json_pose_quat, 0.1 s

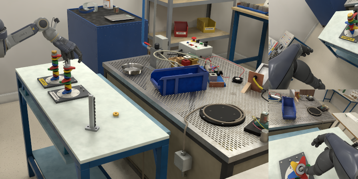R 518 -465 221, 31 -11 -94, -33 -94 0, 69, tips 15 5 125, 23 87 125, 6 91 126, -10 40 66, -22 39 60. L 492 -49 342, 0 0 -100, -100 0 0, 96, tips 15 12 123, 21 -106 124, 4 -106 125, -13 -107 122, -28 -104 102. Base. Camera -1335 -691 886, 91 -5 -41, -5 -100 2
{"right": {"position": [0.518, -0.465, 0.221], "rotation": [0.028, 0.972, -0.167, 0.165], "gripper": 0.069, "thumb": [0.015, 0.005, 0.125], "index": [0.023, 0.087, 0.125], "middle": [0.006, 0.091, 0.126], "ring": [-0.010, 0.040, 0.066], "little": [-0.022, 0.039, 0.060]}, "left": {"position": [0.492, -0.049, 0.342], "rotation": [0.001, 0.708, -0.707, -0.001], "gripper": 0.096, "thumb": [0.015, 0.012, 0.123], "index": [0.021, -0.106, 0.124], "middle": [0.004, -0.106, 0.125], "ring": [-0.013, -0.107, 0.122], "little": [-0.028, -0.104, 0.102]}, "base": [0.000, 0.000, 0.000]}

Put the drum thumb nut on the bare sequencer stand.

{"right": {"position": [0.484, -0.500, 0.208], "rotation": [0.028, 0.971, -0.191, 0.139], "gripper": 0.049, "thumb": [0.015, 0.016, 0.125], "index": [0.023, 0.076, 0.125], "middle": [0.006, 0.079, 0.125], "ring": [-0.010, 0.040, 0.065], "little": [-0.021, 0.039, 0.059]}}
